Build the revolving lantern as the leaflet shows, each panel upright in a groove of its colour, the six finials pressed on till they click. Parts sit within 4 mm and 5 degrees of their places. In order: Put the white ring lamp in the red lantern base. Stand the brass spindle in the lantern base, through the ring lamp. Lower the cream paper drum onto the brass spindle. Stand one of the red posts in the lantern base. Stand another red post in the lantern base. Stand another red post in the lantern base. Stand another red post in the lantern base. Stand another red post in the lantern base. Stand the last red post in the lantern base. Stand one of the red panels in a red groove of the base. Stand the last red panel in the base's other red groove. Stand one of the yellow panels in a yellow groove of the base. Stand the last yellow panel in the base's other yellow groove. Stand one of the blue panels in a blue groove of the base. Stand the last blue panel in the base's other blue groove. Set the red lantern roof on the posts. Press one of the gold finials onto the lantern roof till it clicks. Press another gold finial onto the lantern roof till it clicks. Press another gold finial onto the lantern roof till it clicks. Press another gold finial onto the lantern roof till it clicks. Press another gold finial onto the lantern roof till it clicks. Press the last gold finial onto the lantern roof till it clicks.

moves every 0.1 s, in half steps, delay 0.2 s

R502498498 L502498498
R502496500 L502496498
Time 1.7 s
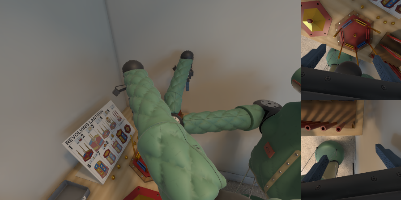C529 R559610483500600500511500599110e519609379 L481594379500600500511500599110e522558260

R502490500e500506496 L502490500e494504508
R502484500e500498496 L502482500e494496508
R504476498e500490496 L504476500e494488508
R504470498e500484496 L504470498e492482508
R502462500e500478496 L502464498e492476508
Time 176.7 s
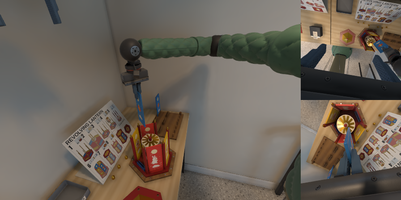C529 R479576391500600500411500455005e593534447 L434494339500600500540500591110e437458212

R464512410500474500500
R471516430500476502500
R486526461500484502500
R495542482500492500500
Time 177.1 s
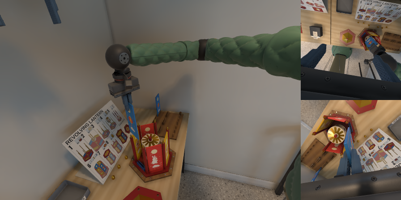C529 R470579372500600500421501439005e574536443 L434494339500600500540500591110e437457213

R502570496500496500500
R502594498
R500608498e498544492
R500608496e498542492
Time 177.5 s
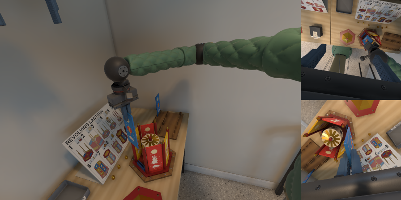C529 R469593368500600500425500434005e571544442 L434494339500600500540500591110e437457213

R500606496e497544490
R502602496e499546490
R506576502
R512554507
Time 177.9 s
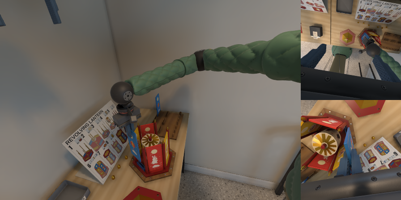C529 R469616368500600500425500434005e572552440 L434494339500600500540500592110e437457213

R519540511
R521534513
R517530511
R510522506
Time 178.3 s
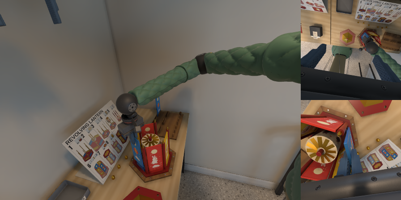C529 R471625370500600500425500434005e575555440 L434494339500600500540500591110e437457213

R502510500
hold
hold
hold
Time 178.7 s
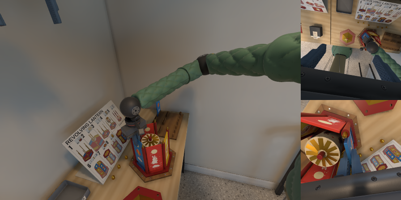C529 R473630372500600500425500434005e577556440 L434494339500600500540500592110e437457213

hold
R502500496
R502504496
R502506496
R500508498
